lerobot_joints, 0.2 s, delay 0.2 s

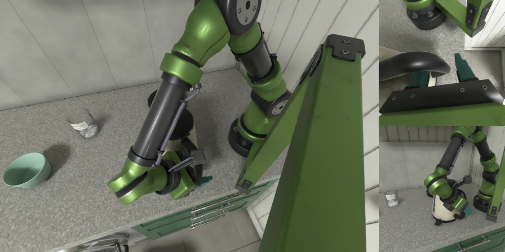R joints -49 34 25 104 -42 109 -15, 90 253 109, -29 -65 -71, -87 49 -9, 55. Camera 18 434 540, 32 -54 -78, -86 -50 0
{"j1.pos": -49.4, "j2.pos": 33.9, "j3.pos": 24.7, "j4.pos": 103.9, "j5.pos": -41.6, "j6.pos": 109.3, "j7.pos": -15.2, "grip.pos": 59}

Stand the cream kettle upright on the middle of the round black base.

{"j1.pos": -49.1, "j2.pos": 33.8, "j3.pos": 24.6, "j4.pos": 105.8, "j5.pos": -40.5, "j6.pos": 106.8, "j7.pos": -14.0, "grip.pos": 1}
